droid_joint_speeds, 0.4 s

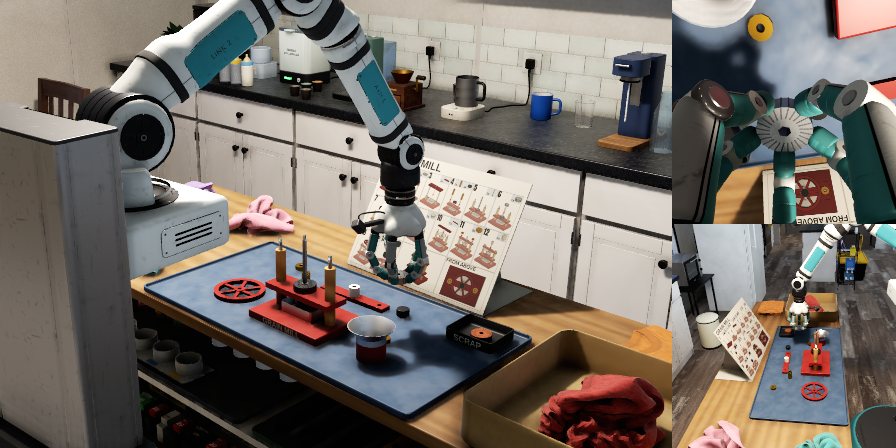R joints 14 50 97 0 33 -32, 597 -129 136, 0 0 -100, 95 32 0, 36, tips 0 -25 147, 24 -8 146, 16 22 146, -15 22 146, -25 -8 147. Torso joints 880. Base. Camera -710 -1021 804, 73 59 -34, 63 -78 0

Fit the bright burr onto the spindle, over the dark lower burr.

[-0.29, -0.52, 0.49, 0.01, 0.03, 0.02, 0.86, 0.000, 0.000, 0.000, 0.000, 0.000, 0.000, 0.000, 0.000, 0.000, 0.000, 0.000, 0.000, 0.000, 0.000, 0.000, 0.000, 0.000, 0.000, 0.000]
